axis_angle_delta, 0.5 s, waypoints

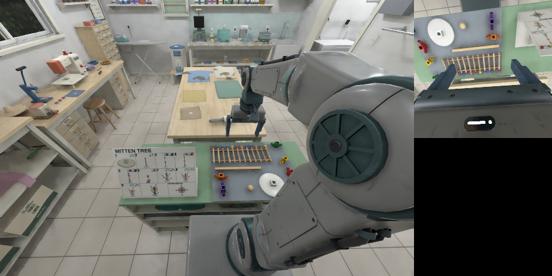R 412 0 1207, 0 0 -100, 0 100 0, 110. Base. Camera 4 149 1603, 69 -1 -72, -1 -100 0

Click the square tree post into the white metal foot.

position: 1.9 -0.6 -9.2; rotation: 0.37 0.22 -0.90 28.4; gripper: 3.4
base: 0.0 0.0 0.0
